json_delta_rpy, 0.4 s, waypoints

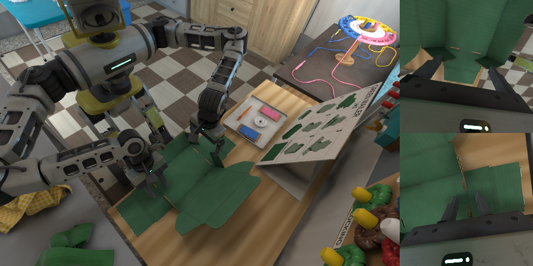R 450 -152 36, 40 -1 -91, -2 -100 0, 40. L 451 65 86, 0 -1 -100, -100 3 0, 110. Base. Camera 676 -243 687, -36 44 -82, 72 69 6

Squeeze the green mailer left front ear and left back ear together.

{"right": {"position": {"x": 1.1, "y": -0.3, "z": -4.9}, "rotation": {"roll": -0.4, "pitch": -1.3, "yaw": 0.0}}, "left": {"position": {"x": 0.0, "y": 0.3, "z": -10.1}, "rotation": {"roll": 0.1, "pitch": 0.1, "yaw": 0.0}}, "base": {"forward": 0.1, "left": -0.2, "turn_left": 0.0}}
